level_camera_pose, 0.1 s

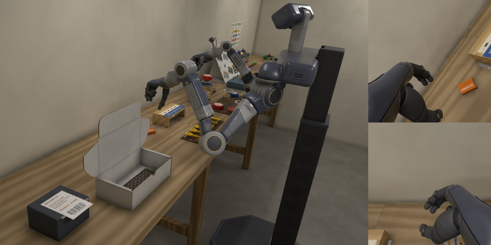R 85 411 1812, -42 79 -45, -73 0 68, 30, tips 15 25 124, 24 69 125, 6 70 125, -10 40 66, -22 39 60. L -87 450 1297, -25 97 4, 67 20 -72, 59, tips 15 -10 124, 24 -84 125, 6 -84 125, -10 -40 66, -21 -39 60. Base. Camera 1495, 3 38 92, 100 -9 0
R521603703458579455427500568030t500500500i500500500m500500500r500500500l500500500 L478612574475597504567520428059t500500500i500500500m500500500r500500500l500500500 B500500500

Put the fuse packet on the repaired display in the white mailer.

Rt500499500r499500500 L474622582485599507565515425059l500500499
